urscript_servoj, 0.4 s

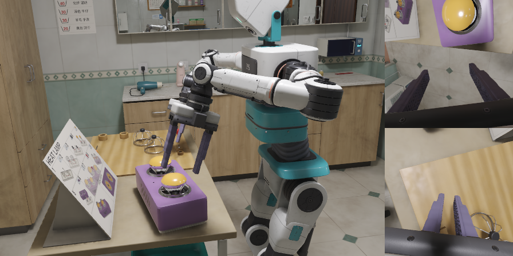R joints 86 66 -102 130 -116 56 5, 423 -190 101, 35 26 -90, 88 -43 21, 20. L joints 96 79 -86 120 -102 89 -38, 447 392 223, 33 13 -94, -92 -18 -35, 85. Torso joints 387. Base. Camera 519 1317 625, -11 -95 -30, -99 13 -4
servoj([1.4965, 1.1529, -1.7869, 2.2697, -2.0274, 0.9849, 0.0832]) # right
rq_move(215) # right
servoj([1.6814, 1.3773, -1.5071, 2.1009, -1.7860, 1.5456, -0.6557]) # left
rq_move(86) # left
set_torso([0.387])
set_base([0.000, 0.000, 0.0000])

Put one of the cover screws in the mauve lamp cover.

servoj([1.4079, 1.5532, -1.7977, 2.3144, -1.8864, 0.7549, -0.0850]) # right
servoj([1.6805, 1.3768, -1.5074, 2.1010, -1.7875, 1.5461, -0.6547]) # left
set_base([0.000, 0.000, 0.0004])
